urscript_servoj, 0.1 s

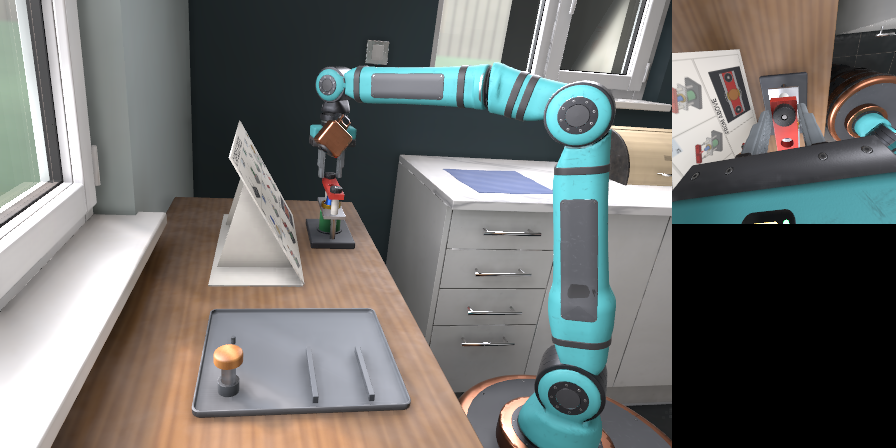R joints 39 7 88 0 85 -136, 581 -417 156, 0 0 -100, -99 -12 0, 37. Camera 784 800 473, -17 -92 -35, -98 16 8
servoj([0.6772, 0.1170, 1.5409, 0.0026, 1.4845, -2.3708])
rq_move(170)

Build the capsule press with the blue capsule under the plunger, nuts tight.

servoj([0.6781, 0.1154, 1.5416, 0.0027, 1.4853, -2.3671])
rq_move(255)
